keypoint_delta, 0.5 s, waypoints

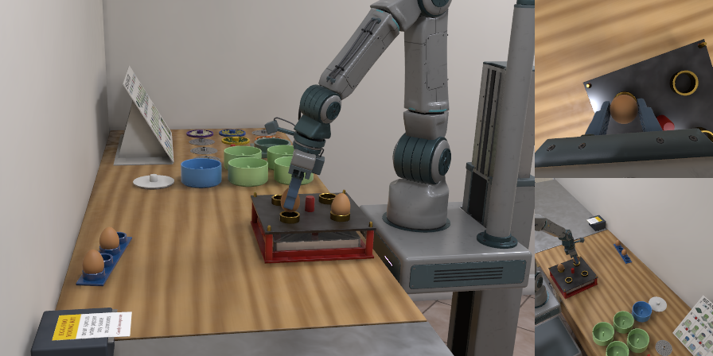R 60 484 1402, -26 97 3, 10 0 99, 42. Base. Camera 609, 1 30 96, 100 -2 0

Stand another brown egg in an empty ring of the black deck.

R500504500500500504500500496 B500500500
